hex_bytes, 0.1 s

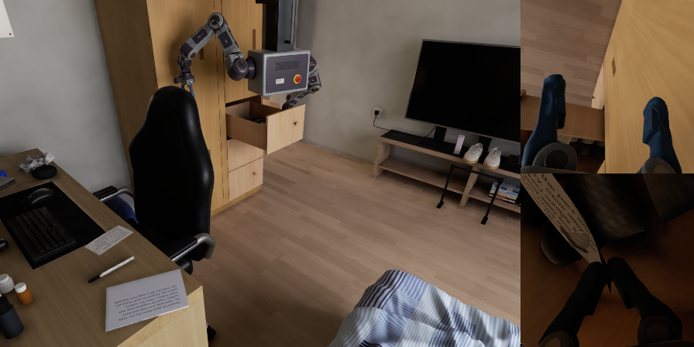R 96 782 2160, -58 77 -28, 69 64 34, 2. L -405 459 1818, 0 100 5, -76 -4 65, 72. Base. Camera 847, 1 47 88, 100 -1 0

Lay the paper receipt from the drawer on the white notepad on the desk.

7FE7EC7E8800800800FFF800800800800800800000800800800
